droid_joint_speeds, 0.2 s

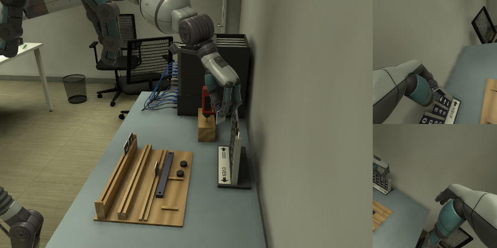R joints 16 124 23 119 102 -58 45, 605 -339 1339, 0 0 -100, 100 0 0, 119, tips 21 -14 152, 30 130 154, 6 130 155. L joints 127 38 -117 89 93 -35 14, 845 100 1046, 3 -1 -100, -78 63 -4, 0, tips 21 -48 153, 30 -68 155, 6 -69 155. Torso joints 490. Base. Camera 808 -720 1433, -7 88 -47, 100 8 0

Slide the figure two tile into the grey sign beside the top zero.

[0.01, 0.00, 0.00, 0.00, 0.01, -0.01, 0.00, 0.00, 0.000, 0.000, 0.000, 0.000, 0.000, 0.000, 0.000, 0.000, 0.000, 0.20, -0.08, -0.30, 0.03, -0.64, 0.03, 1.24, 1.00, 0.000, 0.000, 0.000, 0.000, 0.000, 0.000, 0.000, 0.000, 0.000, -0.003, 0.000, 0.000, 0.00]
